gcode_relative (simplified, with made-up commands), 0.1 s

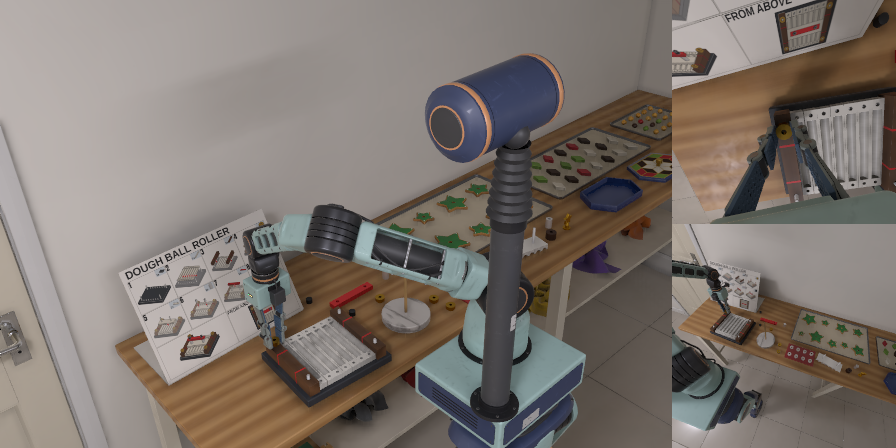R 506 243 85, 0 1 -100, 2 -100 -1, 24. Base. Camera -659 923 1210, 68 -52 -52, -64 -77 -6

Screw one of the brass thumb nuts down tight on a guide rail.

G91 G1 X0.0 Y0.0 Z0.0 A0.1 B-0.1 C-0.2 S13.0
